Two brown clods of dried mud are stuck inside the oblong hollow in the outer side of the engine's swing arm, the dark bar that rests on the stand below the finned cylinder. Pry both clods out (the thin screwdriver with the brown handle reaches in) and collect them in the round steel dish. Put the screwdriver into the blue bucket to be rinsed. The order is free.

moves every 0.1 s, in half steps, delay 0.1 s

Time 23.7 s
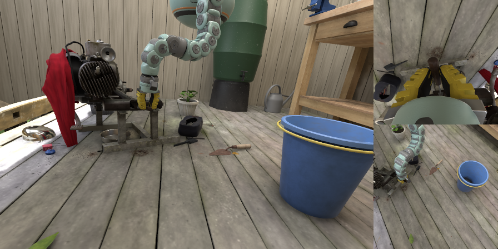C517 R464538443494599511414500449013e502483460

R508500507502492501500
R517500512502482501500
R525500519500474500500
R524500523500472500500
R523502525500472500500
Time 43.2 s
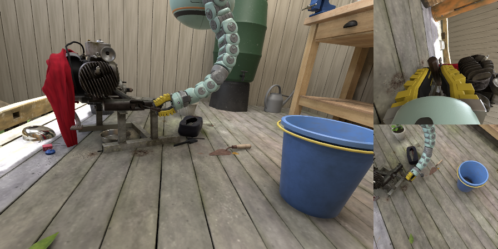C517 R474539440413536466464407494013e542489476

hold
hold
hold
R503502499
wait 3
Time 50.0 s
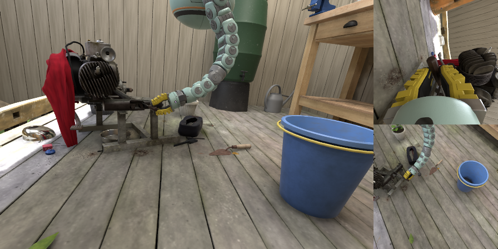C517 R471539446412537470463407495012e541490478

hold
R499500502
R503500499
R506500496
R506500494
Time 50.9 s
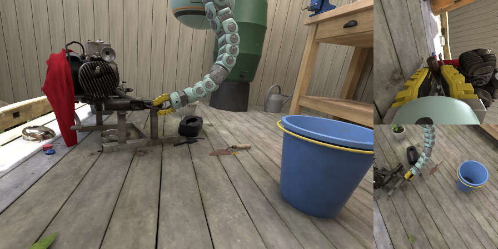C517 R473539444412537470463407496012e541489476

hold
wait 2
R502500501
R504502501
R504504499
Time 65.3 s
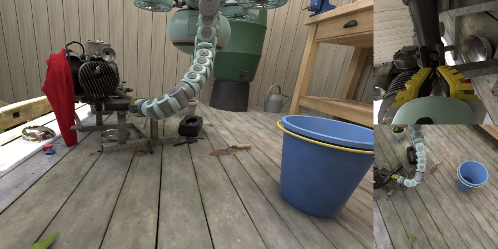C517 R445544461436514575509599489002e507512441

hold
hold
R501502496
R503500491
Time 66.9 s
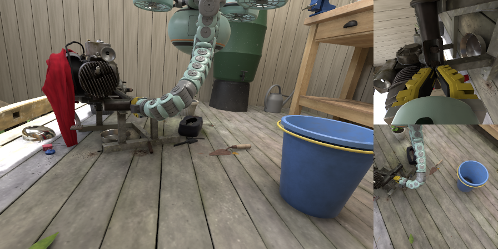C517 R448541455435514575509599489001e507510438

R504460501497482503500e564474492
R500460506496476505500e561468495
R494460513496474505500e554464501
R491460516496472505500e549468512
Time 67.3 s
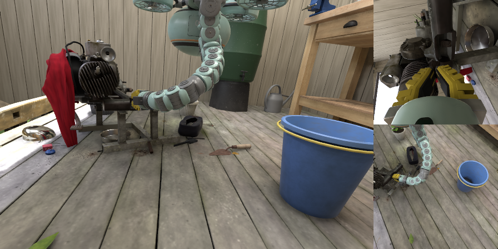C517 R449534455426515566508599487001e519506437

R487464525494472504500
R487470534492470504500
R485472537490468505500e537494546
R487476540488466504500e536502556
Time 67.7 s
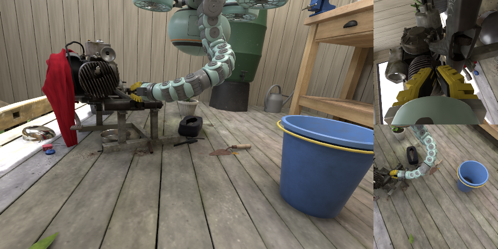C517 R446527459415515550508598484001e527501441

R485480544485462501500e529512564
R484482549483462501500
R484484549483464501500
R489488547484468499500
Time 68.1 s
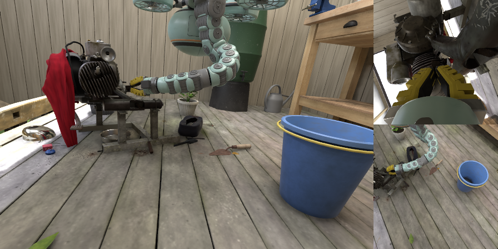C517 R443523468405517526511597477001e533502453

R492494544484472497500
R494496536486476497500
R497502528489480496500
R498502525489482494500
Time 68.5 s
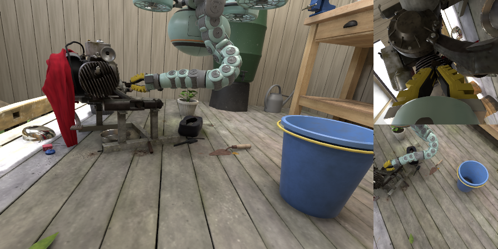C517 R441521477402520506517594470001e532509463

R497502527489484494500
R497506528490484492500e481518538
R496512530491482489500
R496514530491482489500
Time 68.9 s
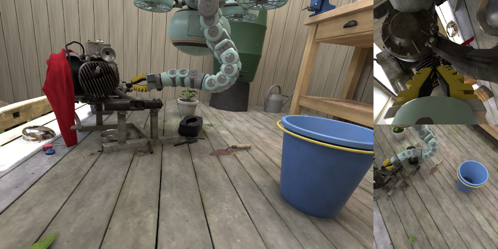C517 R440522483403524494525591466001e530514471

R497516533490482486500e476510553
R497528541489478482500e476510578
R498542552490476473500e476504610
R497556554492476468500e476494623
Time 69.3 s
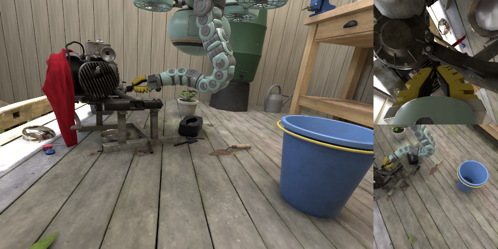C517 R440526489408532479538585464001e525516482

R492560548493478464500e468486616
R484564535496482463500e452488587
R479568520496486461500
R475576506499488460500
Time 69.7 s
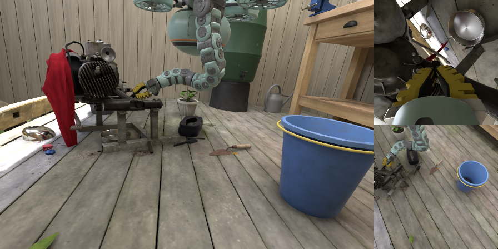C517 R438538499422550464561572468001e519515503

R471584499501492458500
R469588492502494456500
R468590489504496457500
R470588484504498461500
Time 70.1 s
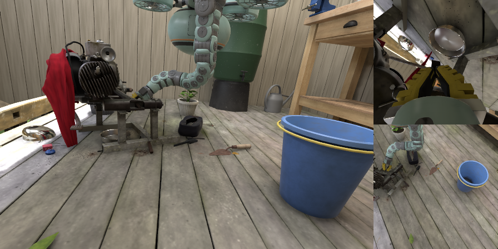C517 R432555499441569458581551472001e503515509

R471582480506498468500
R474572477506500475500
R476564477506500481500
R477554480504500487500
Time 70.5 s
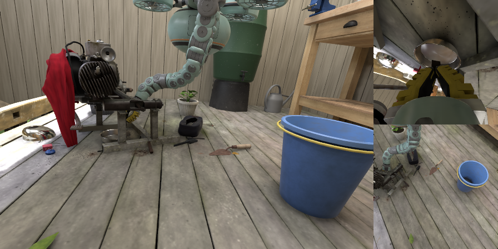C517 R426571495460581458591532474001e486516507

R478548482503502492500
R482540484502502494500
R485534487
R489530490504500495500e452486492
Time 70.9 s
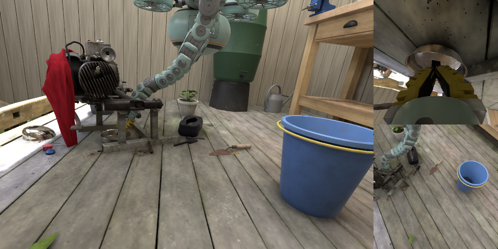C517 R422581491465584459593526474001e473515502

R492520491e461486498
Re477490499
R500506500
hold
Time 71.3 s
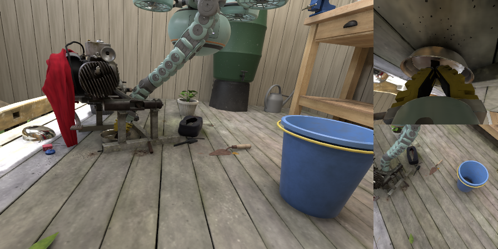C517 R420585489467585460593524474001e466512501

hold
R499500502
hold
hold
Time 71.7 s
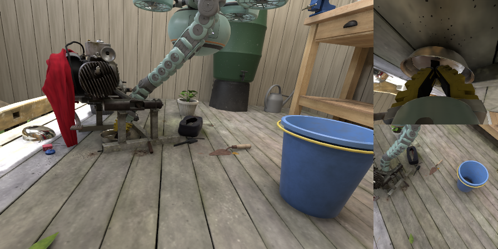C517 R420585489467586460594524474001e466512501

R501502503
R500500500
hold
hold
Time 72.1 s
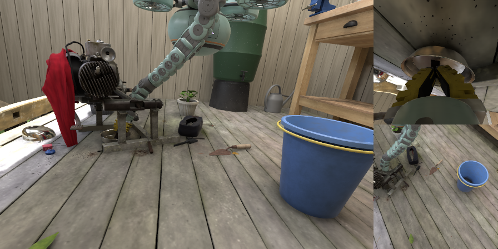C517 R420585489467586460594524474001e466512501

hold
R500500500500500500514
hold
hold
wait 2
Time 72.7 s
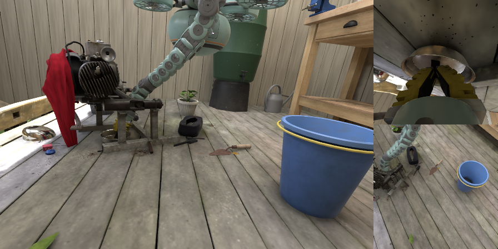C517 R419585489467586460594524474006e466512501

hold
hold
hold
R508490509499500502510
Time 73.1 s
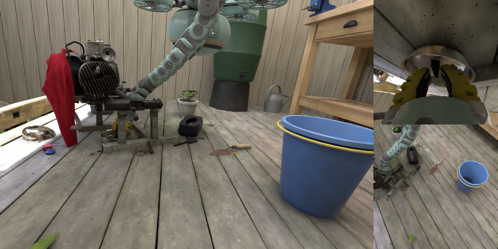C517 R419585489467586460594524474022e466512501

R514478515
R522472518501500504500
R523466518500500506500e552506521
R525452519497498509500e561500531
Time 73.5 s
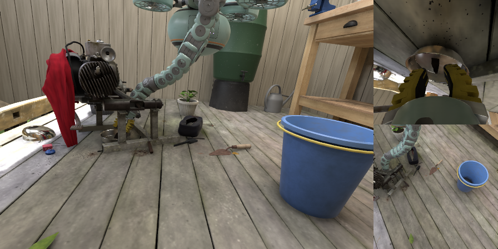C517 R422580492465585461593526474033e474515502

R524438523497498514500
R527428521496500520500
R530422523494500523500
R532416519494502532500
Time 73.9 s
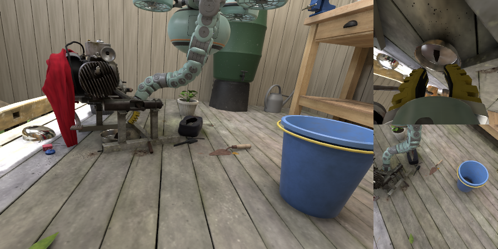C517 R427568496457581460590535474033e488515508

R532410517496502539500
R532408511496504543500
R530410506498504544500
R529418495499508542500
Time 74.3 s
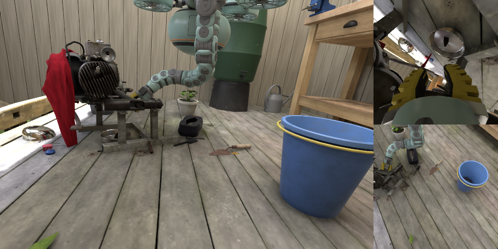C517 R434550500437567461577556472033e506512513

R525422487499510540500
R518426478501514540500
R513432468504518539500e559500448
R508438458504520537500e553500442
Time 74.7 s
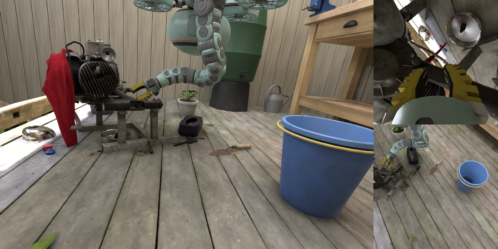C517 R439535497419548467557575468033e521510508

R506446451506522534500e544504437
R503458453508520528500
R499468460508516521500
R497478470506514515500
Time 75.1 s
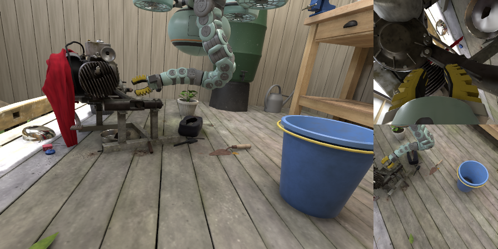C517 R440525489407531482536586465033e530511496

R499484472506512513500
R500484475507512511500
R501490477508512509500
R503494480506514506500
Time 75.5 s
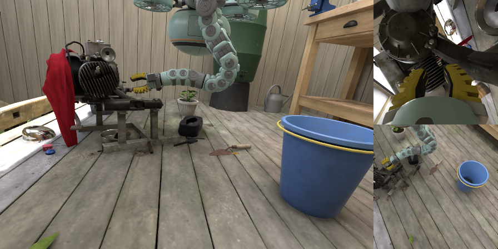C517 R440522483403524491526590466033e532514483

R503498480507512504500
R502496482509512505500
R503498480509512505500
R503498478507514504500
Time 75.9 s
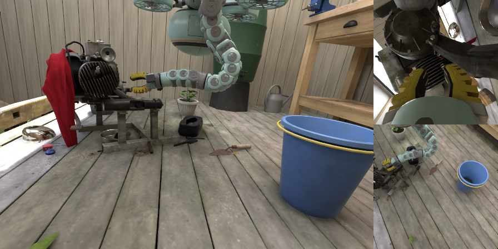C517 R441521479402521500520593469033e533513471

R506502475505518504500
R509504473504520501500
R512506470504518501500
R513508468504520501500
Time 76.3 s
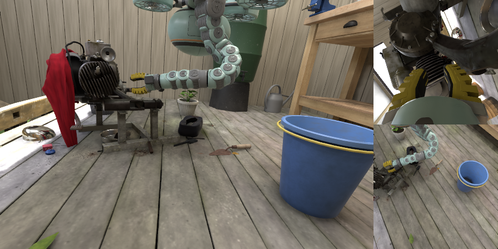C517 R442522474403520513515594469033e534507461

R519510462499528504500e503472453
R524516460493534502500e502484456
R530526459488538498500e502494463
R531534464484538497500e496506467
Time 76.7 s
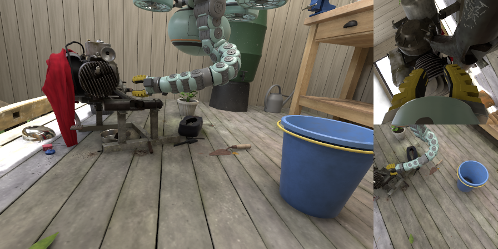C517 R446524466407519531507593465033e535501452

R529534470479538499500e490512472
R527536477477536501500e486518479
R523538482474532502500e484520484
R520540484470530501500e483518488
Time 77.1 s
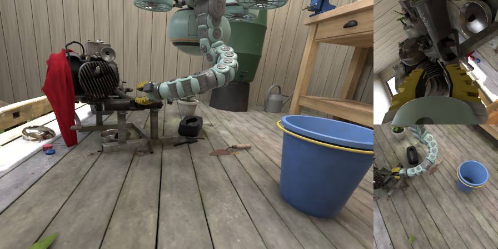C517 R453530460417525549498587452033e534502447

R521540488470530501500e481514487
R519540487468530500500e479510487
R518540491470530503500e478512489
R518540491470530503500
